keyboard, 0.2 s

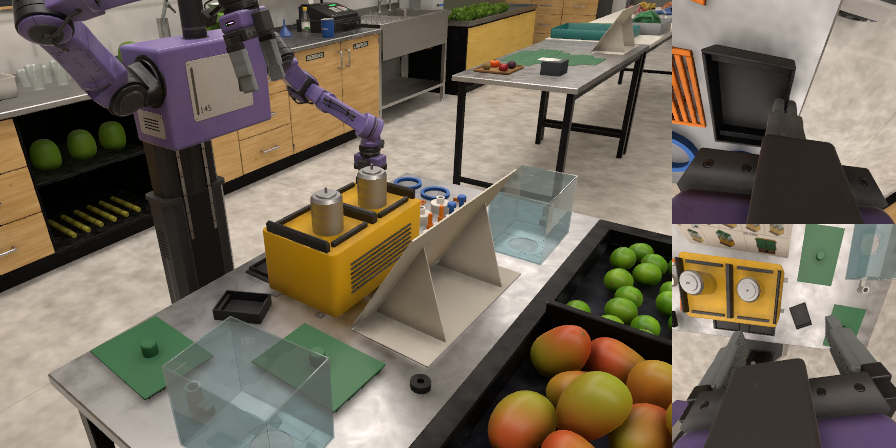R -143 207 1022, 23 97 -9, -38 0 -93, 94. L 82 698 1623, 0 100 0, -80 0 60, 2. Base. Camera 718, -2 45 89, 100 4 0

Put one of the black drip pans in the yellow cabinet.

L> r9 x1
